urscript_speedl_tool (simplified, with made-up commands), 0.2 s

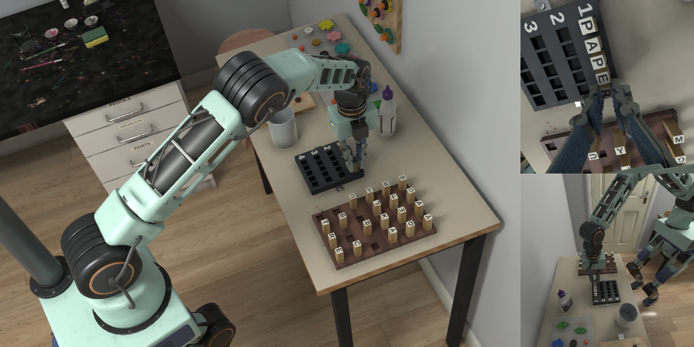R 46 1074 892, -1 100 -1, 95 1 30, 13. Base. Camera 1126, -13 76 63, 99 17 0

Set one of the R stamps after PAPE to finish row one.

speedl(in_tool([0.000, -0.001, 0.003, 0.00, 0.00, 0.00]), a=5)
rq_move(203)
set_base([0.000, 0.000, 0.00])
